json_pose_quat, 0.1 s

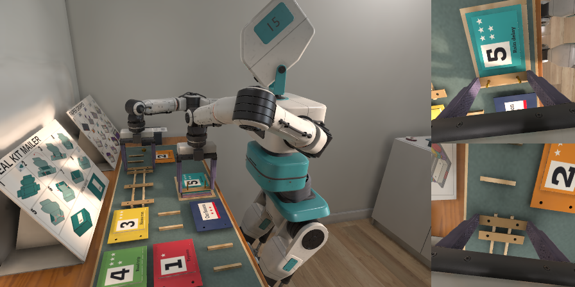R 597 -141 28, 0 0 -100, -100 -3 0, 105. L 386 98 44, 0 0 -100, -100 -3 0, 105. Base. Camera 503 885 505, -21 -91 -35, -98 21 3
{"right": {"position": [0.597, -0.141, 0.028], "rotation": [0.001, 0.717, -0.697, 0.001], "gripper": 0.105}, "left": {"position": [0.386, 0.098, 0.044], "rotation": [0.000, -0.717, 0.697, -0.002], "gripper": 0.105}, "base": [0.000, 0.000, 0.000]}

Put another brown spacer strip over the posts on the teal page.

{"right": {"rotation": [0.001, 0.717, -0.697, 0.000], "gripper": 0.099}, "left": {"position": [0.386, 0.097, 0.043], "gripper": 0.120}}
